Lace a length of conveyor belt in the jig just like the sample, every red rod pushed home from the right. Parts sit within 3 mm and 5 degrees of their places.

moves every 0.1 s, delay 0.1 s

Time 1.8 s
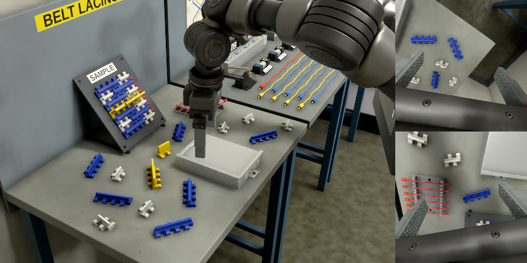C533 R515653565500600500480500402110e572571588 L506632447500600500480500402110e553555406

hold
R500498500 L500498500
R500494500e500494500 L500494500e500494500
R500487500e500487500 L500487500e500487500
R501480500e500480500 L501480500e500480500
R501475500e501477500 L501475500e501477500
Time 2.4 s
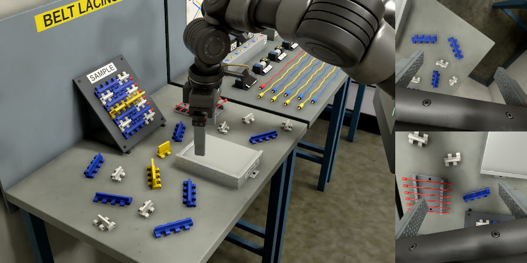C533 R515650565500600500480500402110e572567588 L505629447500600500480500402110e553551406

R501471500e501474499 L501471500e502475501
R500473500e500475499 L500473500e501475501
R500475500e500476499 L500475500e500475501
R500477500e500477500 L500476500e500476500
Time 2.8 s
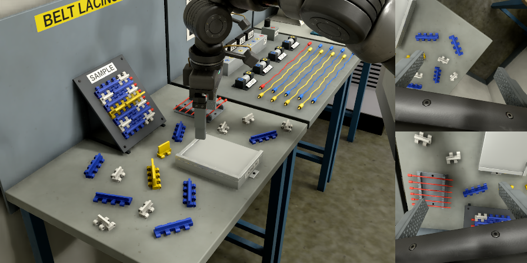C533 R515640565500600500480500402110e572557588 L506619447500600500480500402110e553541406

R500478500e500477500 L500478500e500477500
R500478500e500478500 L500478500e500478500
R500478500e500478500 L500478500e499478500
R500477500e500477500 L500477500e500477500
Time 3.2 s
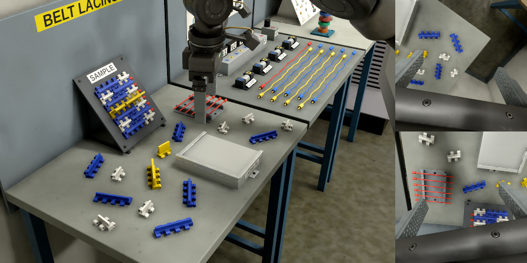C533 R515631565500600500480500402110e572549588 L505610447500600500480500402110e553533406

R501478500e500477500 L500478500e500477500
R500477500e500477500 L500477500e500477500
R500476500e500477500 L501476500e500477500
R500476500e500477500 L501476500e500477499
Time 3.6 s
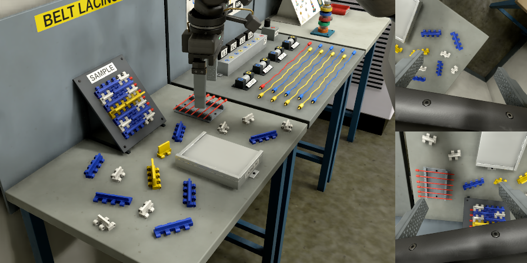C533 R515622565500600500480500402110e572540588 L505601447500600500480500402110e553524406

R501477500e500477500 L501477500e500477500
R501478500e500478500 L500478500e500478500
R500480500e500479500 L500480500e499479500
R500484500e499481501 L500484500e498481498
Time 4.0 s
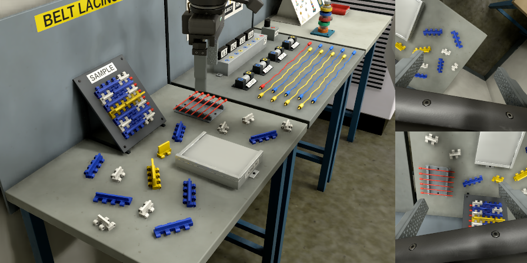C533 R515613565500600500480500402110e572531588 L506592447500600500480500402110e553515406

R500490500e498487502 L500490500e498487498
hold
hold
hold
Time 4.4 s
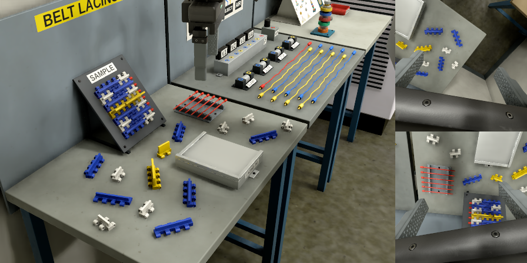C533 R515610565500600500480500402110e572528589 L506589447500600500480500402110e553512405

hold
hold
hold
B506500501
B517500502
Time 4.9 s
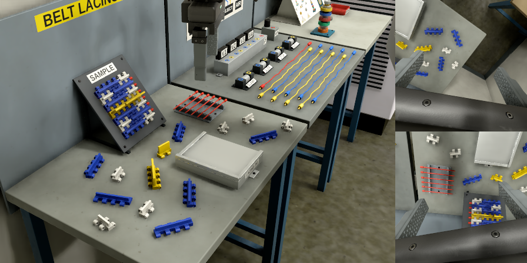C533 R515610565500600500480500402110e571528589 L506589447500600500480500402110e552512406

B530500503
B542500504
B551500505
B558500506
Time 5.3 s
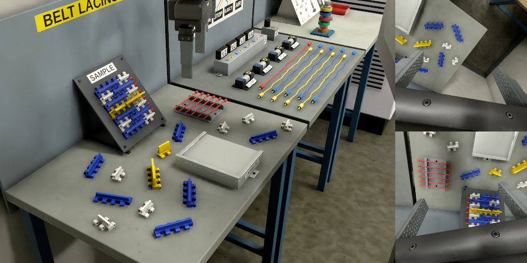C533 R503609566499600500481500402110e555528591 L494588448500600500481500402110e538512408

B560500506
B561500506
B556500506
B548500506
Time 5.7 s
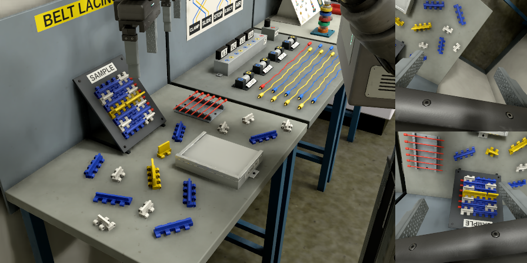C533 R476610569500600500482500402110e530528594 L469589450500600500482500402110e515512411

B539500505
B528500503
B515500501
B505500494
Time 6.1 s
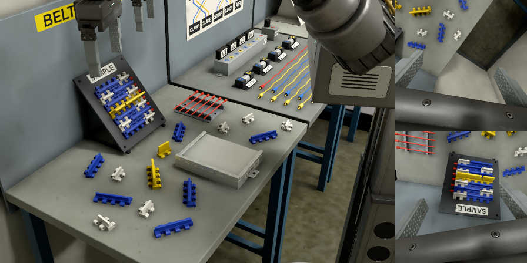C533 R460610570500600500483500401110e517528595 L454590451501600500483500401110e504512412

B500500481
B499500463
R501500503 L501499504 B499500447
R499502505 B500500434
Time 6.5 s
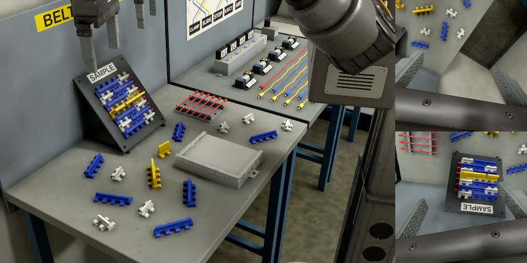C533 R467609578500600500477500403110e526528602 L453589460500600500477500403110e497512420

R499502505 B500500428
L499500503 B500500427
B500500432
L503498497 B500500440
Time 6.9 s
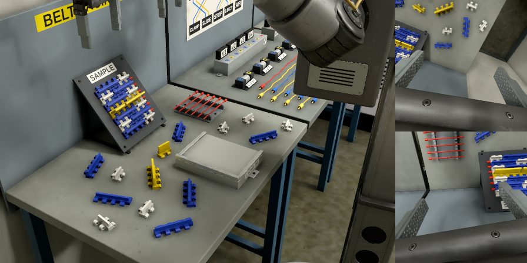C533 R484610605500600500458500409110e548528616 L448589493500600500458500409110e483512444

B499500454
B499500470
R498500498 L498501498 B500500487
R497500497 L498501496
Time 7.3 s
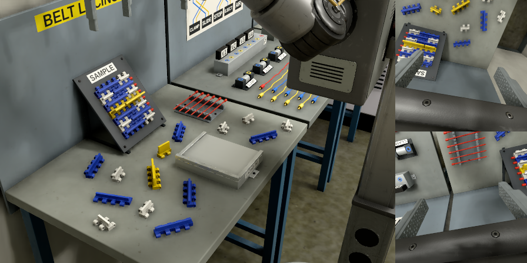C533 R499610618500600500447500415110e560528621 L449589510500600500448500415110e479512455

hold
hold
L501499500
hold
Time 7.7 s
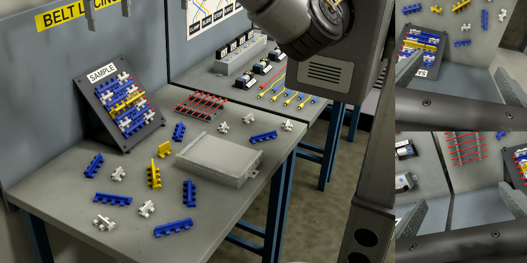C533 R498610617500600500447500415110e560528620 L448589509500600500448500415110e479512455

R501500502
hold
hold
hold
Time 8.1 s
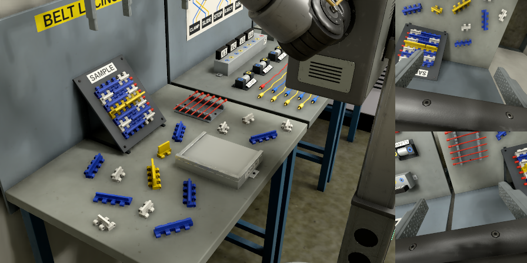C533 R498610618500600500447500415110e560528620 L449589510500600500448500415110e479512455

hold
R503502499500495500460 L501506498500505500460
R507506497500490500460 L500513497500510500460
R511510495500483500460 L499522493500517500460
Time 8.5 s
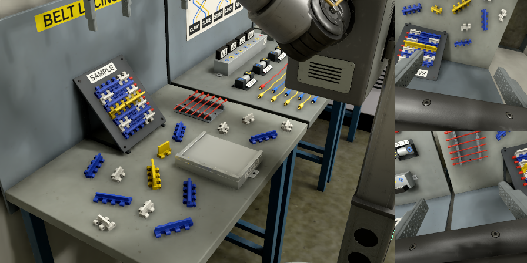C533 R499611617500600500453500412092e560528621 L449591509500600500443500418110e478513454

R513513492500477500460 L498529491500523500500
R517517490500470500460 L498538487500530500500
R520520488500464500460 L497544486500535500500
R522522488500461500470e511500509 L497548485500538500460e482528486
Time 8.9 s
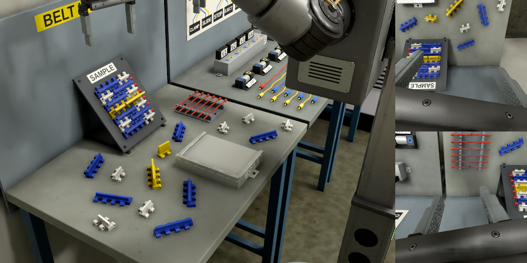C533 R504616614500600500481500402041e564529625 L448602505500600500421500439099e474519450

R522522488500461500500e509499507 L498548485500539500460e480535484
R522521488500462500500 L498548485500539500460e481536485
R522521487500462500500 L497549484501539500460e483537485
R522521487500462500500 L497548485501539500470e486535487
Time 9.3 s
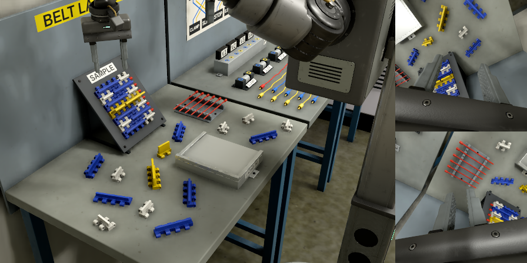C533 R513624609500600501533501406018e567529628 L447621500500600500401500487041e467532445

R523522487499462499500e504514512 L497548485500538501500e487537487
R523522487499461499500e504516512 L498548485500539501500e489535490
R522522488500461500500 L498548485500539500500e490538489
R522522488500461500500 L497548485500539500500e492536490
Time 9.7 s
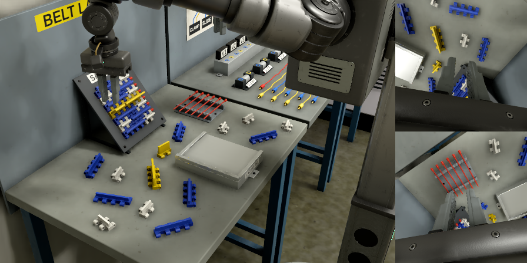C533 R521633604500600500575500434018e568533631 L446640494500600500407500538019e462546440

R522521487500461500500 L497548484500539500500e493538489
R522522487500461500500 L497548484500539501500e495533491
R523522487500461500500e499520509 L498549485500539500500e496536492
R522522488500462500500e499523510 L497548486500539500500e497534493
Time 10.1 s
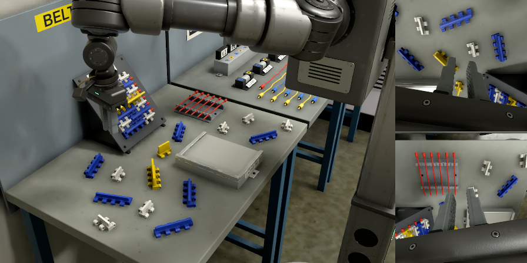C533 R530642600500600500598500481018e568538633 L445659488500600500438500579019e460560437

R521521489500463500500e497520507 L498548486500538500500e498533494
R519520490500466500500e496514503 L498548485501538501500e500534493
R516515490500471500500e496510501 L498547485501537501500e501535493
R513512492500478499500e497509501 L498542486501532500500e503533495
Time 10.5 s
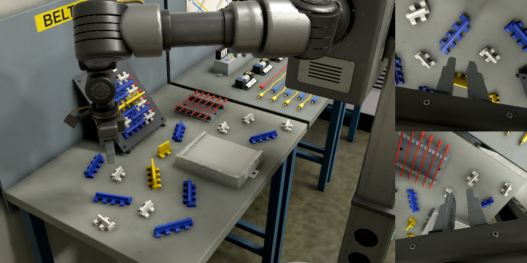C533 R537649596500600500596500528018e567544635 L444677483500600500485500599019e460574435

R509508494500485500500e498505500 L498534490500526500500e503525499
R505505498500492500500 L498526493500519501500
L499519496500514501500
R501500501
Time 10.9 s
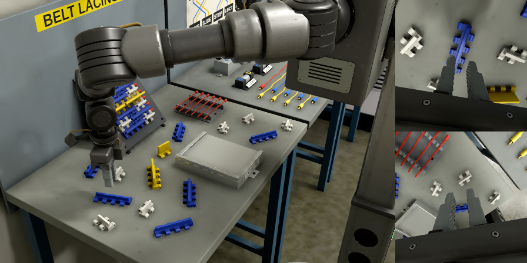C533 R540652594500600500589500545018e566546635 L443690478500600500517500598019e460581435

L500503499500503500500
hold
hold
hold
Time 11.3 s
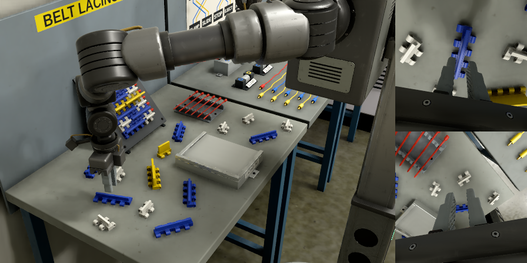C533 R541652594500600500589500545018e566546635 L443692478500600500522500598019e460582435

L501508501
L501516501
L501521500
L500520500
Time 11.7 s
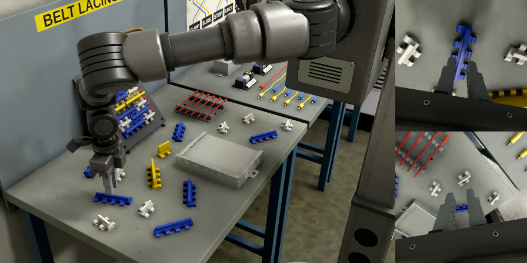C533 R541652594500600500589500545018e566546635 L443696478500600500522500598019e460585437

L500513500
hold
hold
L500500500
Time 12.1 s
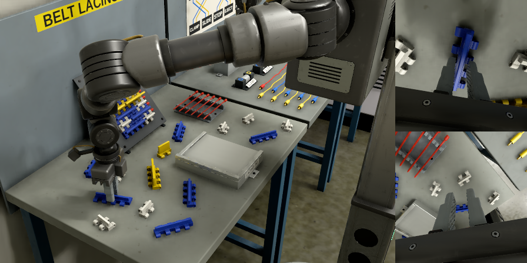C533 R540652594500600500589500545018e566546635 L443700478500600500522500598019e461587438

hold
hold
R503503498500495500500e501509504 L500499500501500500481
R506506496500489500500e501516506 L500498500
R511510494500482500500e500518506 L500490500
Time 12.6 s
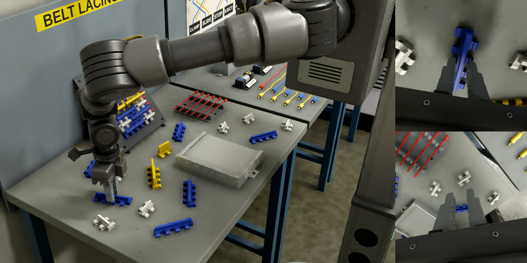C533 R541653593500600500587500548018e566548636 L443700478500600500522500598015e461587437

R513513493500477500500e497515502 L502481501500499500500
R517517491500470500500e495516500 L509473503500496500500
R520520488500465500500e492518498 L520472505500493500500
R522521487500462500500 L532472510500488500500
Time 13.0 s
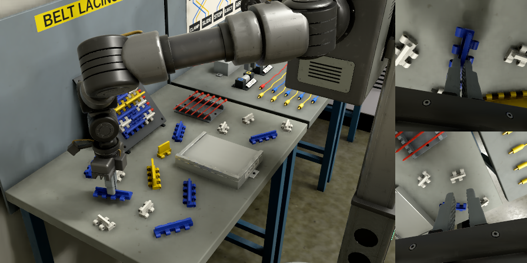C533 R546658591500600500567500575018e565555637 L445693479500600501519499598005e460582434

R523521487500461500500 L543474514499483500500
R523522488500462500500 L556482519499478499500e498496509
R523522488500461500500 L566490522500474499500e497502518
R522522488499461500500 L572497524500471499500
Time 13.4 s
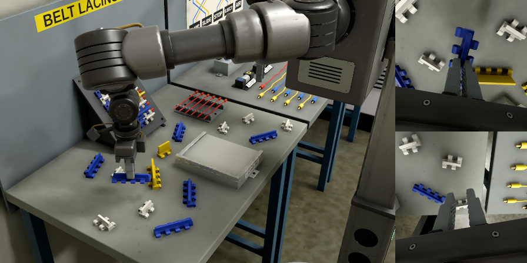C533 R556668585500600500515500599018e561564635 L466684486499600500490500600005e460580436

R522522488500461500500e497538500 L573500524500470499500
R522522488500461500500e499540500 L574500525500470499500
R522522487500461500500 L574501524500470499500
R522522488500461500500 L574501524500470500500
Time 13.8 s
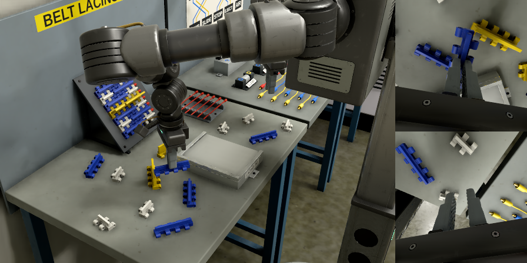C533 R563675581500600500470500595018e560578634 L490684494500600501458499591005e459586454

R522522487500461500500 L573500524500470500500
R522522488500462500500 L567503522500473500500e523519583
R522522488500464500500 L560506520500476499500e529509581
R519521489500468500500 L549508516500480499500e530506568
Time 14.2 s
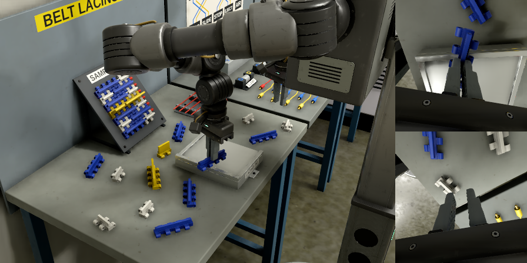C533 R572684576500600500427500568018e559592631 L517685503499600501428499569005e467594485

R515518491500473500500 L538508512500484499500
R511514494500480500500 L524509507500489499500
R508509495500486500500 L514508504500494500500
R504505496500492500500 L506505501500497500500
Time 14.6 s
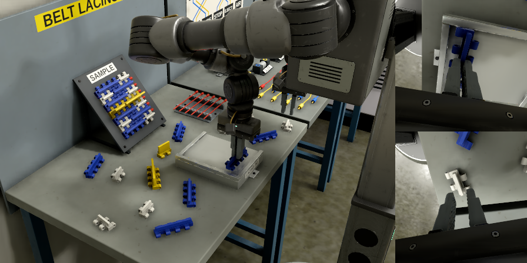C533 R578690573500600500408500540018e560601628 L530688508500600501416500554005e475597499

R501502498
hold
hold
L499501499
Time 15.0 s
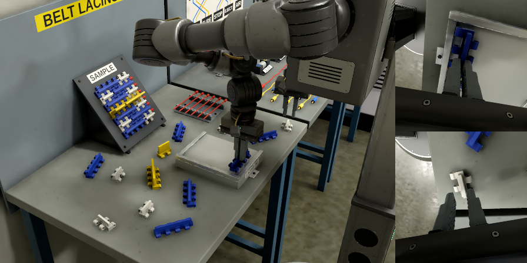C533 R578691573500600500406500535018e560602628 L531689508500600501415500552005e475598499

R500500500 L498502499
hold
L499501499
L500502499
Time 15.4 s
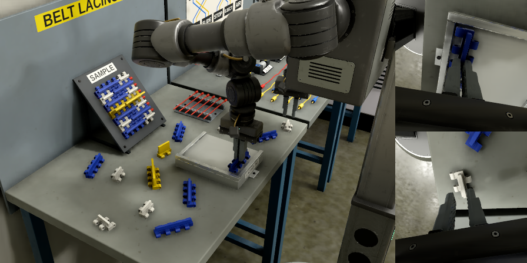C533 R578691573500600500406500535018e560602628 L531689508500600501415500552005e475598498

L500504499
L500506500
L500507500
L500506500
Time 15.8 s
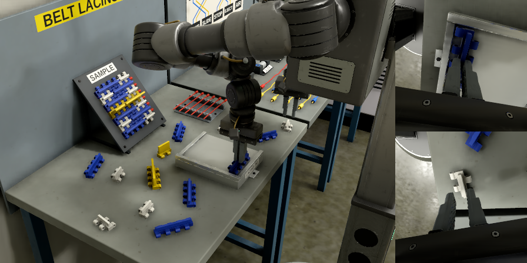C533 R578691573500600500406500535018e560602628 L531692508500600501415500552005e475600497

hold
L501501499
hold
hold
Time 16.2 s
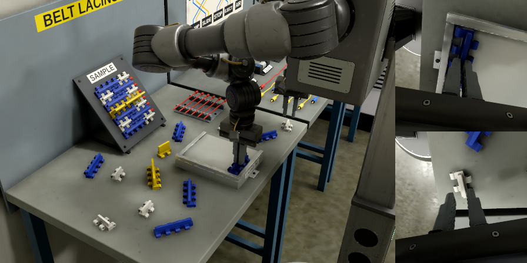C533 R578691573500600500406500535018e560602628 L531692508500600500415500552005e475601497

hold
R498508499
R497517499500499500500
R498522499
R499521500
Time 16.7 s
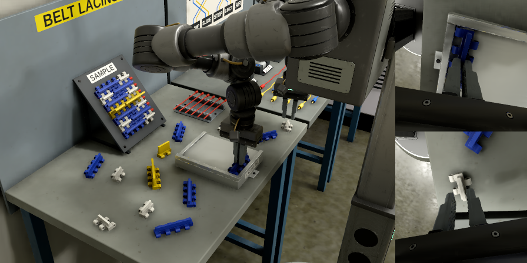C533 R577695572500600500406500535018e563606629 L531692508500600500415500552005e475601497

R500513500e515514506
Re510508504
R500500500
hold
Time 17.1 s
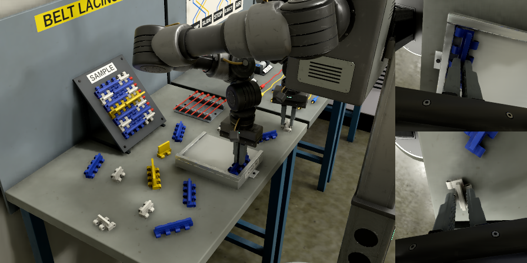C533 R577700573500600500406500535018e567609630 L531692508500600500415500552005e475601497

hold
R500500500500500500481 L500500500500500500513
hold
hold
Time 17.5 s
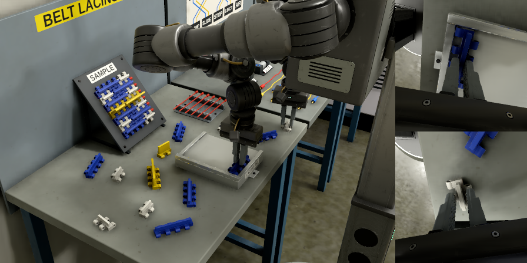C533 R577700572500600500406500535006e567609630 L531692508500600500415500552018e475601497

hold
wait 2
R500495500 L500495500
R500486500 L499487499
R497478496 L494480497500498500500
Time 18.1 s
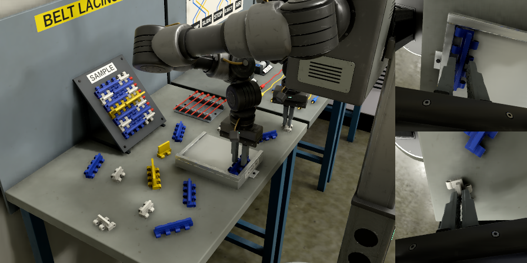C533 R577699573500600500406500535005e566608630 L531691508500600500415500552018e475599498

R492473489500501500500 L486477492500494500500
R485472479500503500500e456475470 L475477486500489500500
R477471470500504500500e449471458 L464478479500484500500
R469477460500504500500e445466445 L453485473500480500500
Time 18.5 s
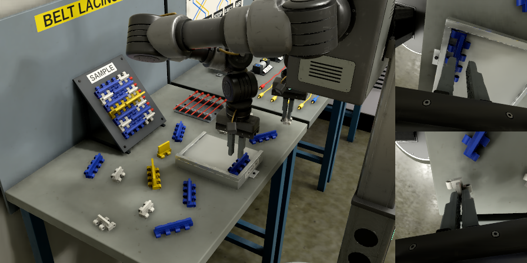C533 R574689568500600499407500537005e551599620 L525683504500600500410500544018e468590489

R462486451500505500500e449468438 L444494467500476500500
R458494444501507499500e458478437 L439502464500473500500
R456497440500507499500e471490444 L436505462500472500500
R458500443500507500500e479496450 L436506462500472500500
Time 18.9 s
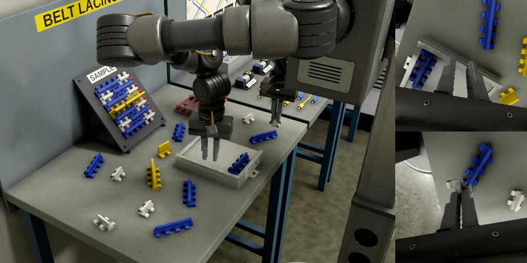C533 R559684549501600500410500544005e535590596 L503681492500600500401500512018e459584455

R462504450499506501500 L436505463500472500500
R468508458499505501500 L436505464500471500500
R474509466500504501500e496513473 L436505464500471500500e511490442
R481508476500503501500 L436506464500472500500e511490456
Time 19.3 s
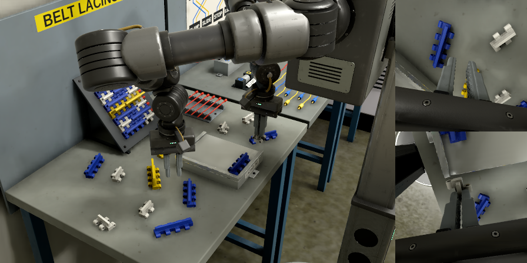C533 R545686530500600500414500551005e531592581 L479683477500600500403500475018e462580426

R489508486 L435506463500472501500
R494507494 L439507465500473501500
L446509470500476501500
L455512475499480500500
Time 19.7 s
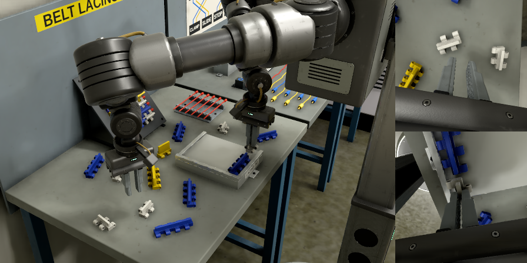C533 R541689524500600500415500552005e531595578 L452686461500600500421500439018e466579415

L466513480500485500500
L476511487500489501500
L487510492500494501500
L494508497
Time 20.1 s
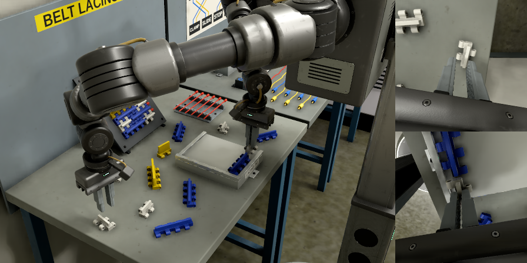C533 R541689524500600500415500552005e531595578 L442690455500600500432500427018e466582415

hold
hold
hold
hold
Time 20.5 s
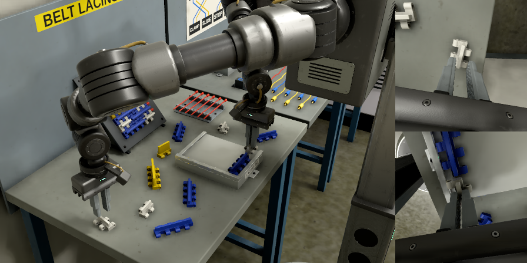C533 R541689524500600500415500552005e531595578 L441692455500600500432500427018e466582415

R501501500
R501502500
R501504500
R500505500
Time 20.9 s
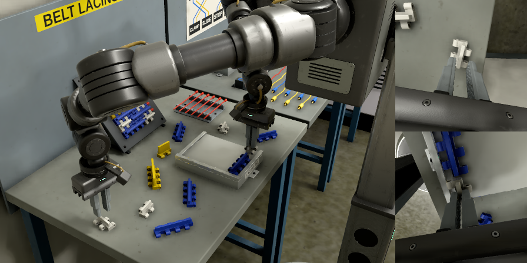C533 R541689524500600500415500552005e531595578 L441692455500600500432500427018e466582415

R500507500
R500507500
R501506499
hold
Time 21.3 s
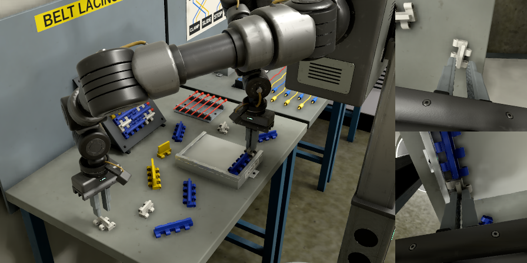C533 R541692524500600500415500552005e531597578 L441692455500600500432500427018e466582415

hold
R500500500
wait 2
L500507500500499500500
L501515500
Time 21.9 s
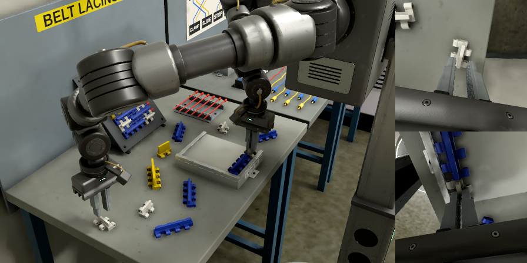C533 R541692524500600500415500552005e531597578 L441693455500600500432500426018e466583415

L501521500
L500519501e497509511
L500512500e497505509
L501505501500500500500e499502504
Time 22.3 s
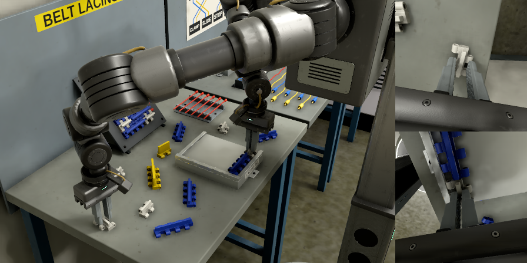C533 R541692524500600500415500552005e531597578 L442700455500600500433500426018e465586419

hold
hold
hold
R500500500500500500513 L499499500500500500482
hold
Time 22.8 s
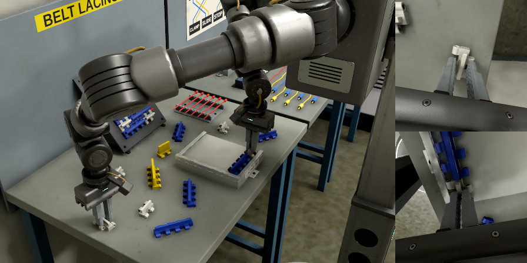C533 R541692524500600500415500552005e531597578 L442700455500600500433500426018e465587419

hold
L501500500
hold
hold
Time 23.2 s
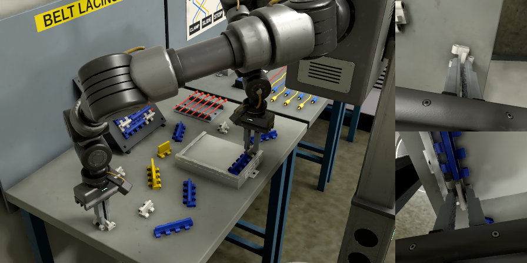C533 R541692524500600500415500552018e531597578 L442700455500600500433500426005e465587419

R501495501500501500500 L500495500
R501487502 L500487500
R503480507500504500500 L503479503500502500500
R508480515500508500500 L510474506500505500500
